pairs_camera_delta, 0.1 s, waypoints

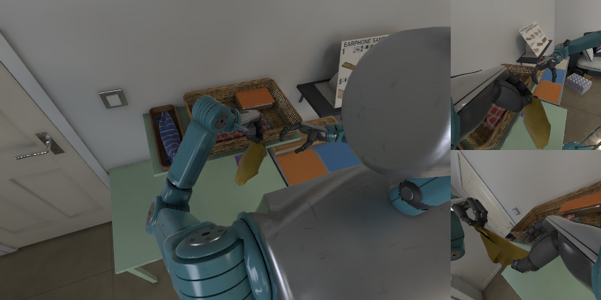R 233 -23 801, -77 61 -19, -63 -66 41, 57, tips 15 11 125, 21 83 126, 4 83 125. L 99 -30 678, 39 66 65, -40 75 -52, 0, tips 13 -45 121, 19 -56 124, 4 -55 123. Base. Camera 1095, 6 -58 -81

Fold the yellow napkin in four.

R: position x=-4 y=+1 z=-2 rotation rx=-1.7 ry=-1.6 rz=+0.8 grip=-1 thumb thumb_x=+0 thumb_y=+0 thumb_z=+0 index index_x=+0 index_y=-1 index_z=+0 middle middle_x=+0 middle_y=-1 middle_z=+0 | L: position x=+1 y=-2 z=-6 rotation rx=-0.2 ry=+2.4 rz=+2.5 thumb thumb_x=+5 thumb_y=-21 thumb_z=-11 index index_x=+0 index_y=+17 index_z=-8 middle middle_x=+0 middle_y=+6 middle_z=-3 | base forward=+0 left=+1 turn_left=+0.0
